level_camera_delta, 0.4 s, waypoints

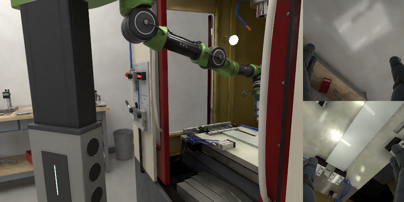R 560 257 1017, 1 100 1, 44 -2 90, 126, tips 0 -75 146, 12 74 147, -12 74 147. L -692 258 1559, 0 100 0, -40 0 -92, 126, tips 0 75 145, 12 -74 147, -12 -74 147. Camera 422, -1 15 99, 100 3 0

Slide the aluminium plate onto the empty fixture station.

R513505517514555489500 L500500500
